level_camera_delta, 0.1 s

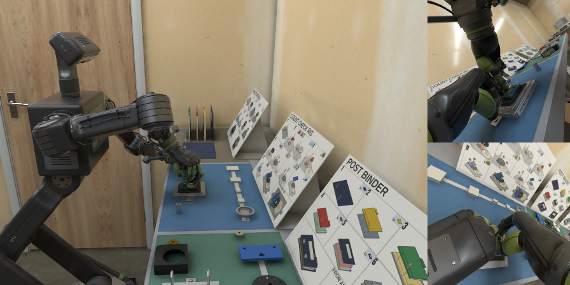R -78 520 1116, 7 100 -2, 95 -7 -31, 8, tips 14 36 123, 22 54 123, 4 64 125, -10 43 56, -22 42 51. L -83 531 1140, 47 65 -60, -40 76 52, 0, tips 21 -44 80, 17 -50 125, 7 -43 75, -10 -40 66, -22 -39 60. Base. Camera 565, 0 32 95, 100 -1 0

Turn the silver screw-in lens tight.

R500502496499507501492t504524490i499498499m501483493r500500500l501500500 L500505500501500501500t500500500i502510496m500499500r500500500l500500500 B500500500
